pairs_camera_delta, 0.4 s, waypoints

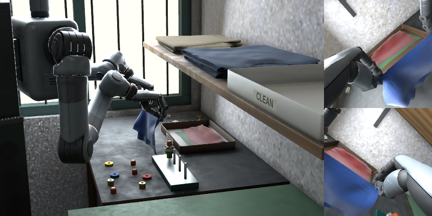R -12 33 1818, 37 87 32, 90 -43 12, 0, tips 17 50 119, 24 54 125, 6 53 124, -13 48 121. L -65 -7 1979, 9 96 26, -98 13 -16, 0, tips 14 -41 123, 24 -49 125, 6 -46 123, -13 -48 121. Base. Camera 633, -1 -97 -26

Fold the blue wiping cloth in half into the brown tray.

R: position x=+9 y=+0 z=+2 thumb thumb_x=+6 thumb_y=+30 thumb_z=-21 index index_x=-2 index_y=-28 index_z=-15 middle middle_x=+0 middle_y=-14 middle_z=-7 ring ring_x=+0 ring_y=+0 ring_z=+0 | L: position x=+9 y=+0 z=+3 rotation rx=+1.0 ry=+0.7 rz=-2.5 thumb thumb_x=+12 thumb_y=-44 thumb_z=-30 index index_x=-2 index_y=+30 index_z=-17 middle middle_x=+0 middle_y=+12 middle_z=-7 ring ring_x=+0 ring_y=-1 ring_z=+0 | base forward=+0 left=+0 turn_left=+0.0
